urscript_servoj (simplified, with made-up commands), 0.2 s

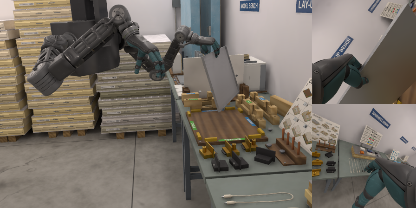R joints 66 47 -39 106 54 -98 39, 581 -258 436, 0 0 -100, 100 0 0, 96, tips 15 -12 123, 21 106 124, 4 106 125, -13 107 122. L joints 5 40 18 134 17 -83 5, 498 459 383, 35 42 -84, -92 -3 -40, 0, tips 16 -41 123, 21 -52 125, 8 -51 125, -12 -51 121. Torso joints 451. Base. Camera 1255 -1132 657, -57 76 -30, 81 58 -6
right: servoj([1.1551, 0.8203, -0.6843, 1.8541, 0.9461, -1.7134, 0.6737])
right: rq_move(0)
right: set_thumb([0.015, -0.012, 0.123])
right: set_index([0.021, 0.106, 0.124])
right: set_middle([0.004, 0.106, 0.125])
right: set_ring([-0.013, 0.107, 0.122])
left: servoj([0.0836, 0.6925, 0.3166, 2.3330, 0.2952, -1.4524, 0.0932])
left: rq_move(255)
left: set_thumb([0.016, -0.041, 0.123])
left: set_index([0.021, -0.052, 0.125])
left: set_middle([0.008, -0.051, 0.125])
left: set_ring([-0.012, -0.051, 0.121])
set_torso([0.451])
set_base([0.000, 0.000, 0.0000])

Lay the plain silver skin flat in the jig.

right: servoj([1.1558, 0.8194, -0.6840, 1.8529, 0.9462, -1.7128, 0.6737])
left: servoj([0.1795, 0.6491, 0.0981, 2.3341, -0.0126, -1.5166, 0.2655])
left: set_thumb([0.020, -0.078, 0.100])
left: set_index([0.019, -0.029, 0.112])
left: set_middle([0.005, -0.040, 0.119])
left: set_ring([-0.012, -0.047, 0.119])
set_base([0.000, 0.000, 0.0001])
